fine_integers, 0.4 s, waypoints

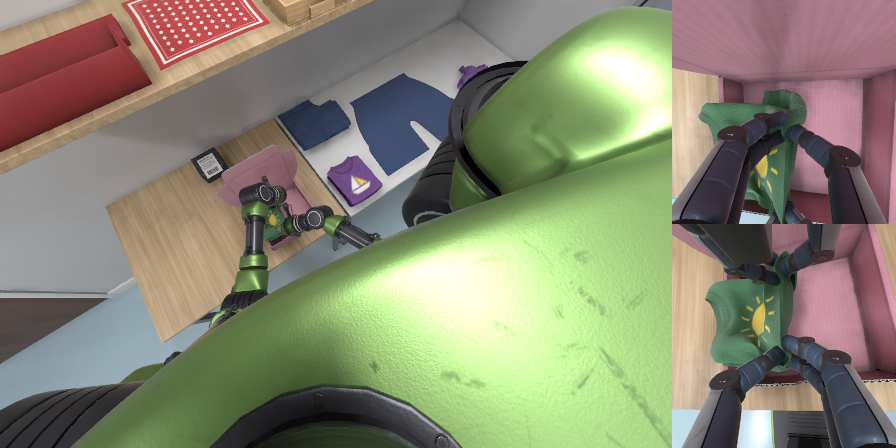R 429 -25 903, 52 15 -84, 1 -99 -17, 0, tips 0 -7 144, 12 6 148, -12 7 148. L 534 -24 904, 31 16 -94, -8 -98 -20, 0, tips 0 11 145, 12 -5 147, -12 -4 148. Base. Camera 76 -30 1770, 26 -18 -95, -56 -83 0
42854,-2531,90316,-28636,609,-8017,0,0,-678,14406,1152,599,14764,-1152,674,14759,53366,-2417,90410,-29185,1580,-4572,0,0,1057,14546,1152,-489,14728,-1151,-351,14769,0,0,0

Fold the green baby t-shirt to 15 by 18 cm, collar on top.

42432,-5283,88637,-29379,369,-7657,0,0,1585,13116,1152,-1609,13569,-1152,-1522,13547,52987,-5203,88683,-29878,1426,-4257,0,0,-1662,13000,1152,1578,13605,-1151,1861,13523,-6,-51,-4
